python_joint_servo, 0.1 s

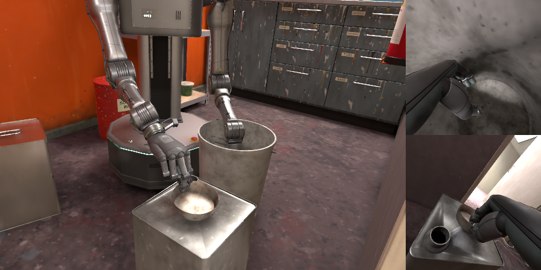R joints 36 -10 53 20 -29 -28, 802 30 418, 35 19 -92, 80 44 40, 0, tips 17 49 147, 26 64 150, 6 64 149, -12 51 67, -26 49 61. L joints -1 3 75 0 -51 6, 464 281 172, -24 -2 -97, -97 -9 24, 60, tips 18 -17 148, 25 -94 149, 5 -95 149, -15 -95 144, -32 -97 130. Torso joints 440. Camera 1492 -59 898, -89 18 -42, 17 98 5
right.servo_j([0.622, -0.167, 0.917, 0.341, -0.505, -0.495])
right.gripper.move(0.000)
right.move_thumb(0.017, 0.049, 0.147)
right.move_index(0.026, 0.064, 0.150)
right.move_middle(0.006, 0.064, 0.149)
right.move_ring(-0.012, 0.051, 0.067)
right.move_little(-0.026, 0.049, 0.061)
left.servo_j([-0.009, 0.046, 1.306, 0.006, -0.893, 0.102])
left.gripper.move(0.060)
left.move_thumb(0.018, -0.017, 0.148)
left.move_index(0.025, -0.094, 0.149)
left.move_middle(0.005, -0.095, 0.149)
left.move_ring(-0.015, -0.095, 0.144)
left.move_little(-0.032, -0.097, 0.130)
torso.move(0.440)

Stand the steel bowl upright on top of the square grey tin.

right.servo_j([0.616, -0.167, 0.904, 0.373, -0.468, -0.535])
right.move_thumb(0.023, 0.082, 0.130)
right.move_index(0.023, 0.040, 0.138)
right.move_middle(0.006, 0.044, 0.137)
right.move_ring(-0.012, 0.050, 0.067)
right.move_little(-0.025, 0.049, 0.061)
left.servo_j([0.037, 0.047, 1.261, 0.001, -0.893, 0.116])
left.move_thumb(0.018, -0.016, 0.148)
left.move_middle(0.005, -0.094, 0.149)
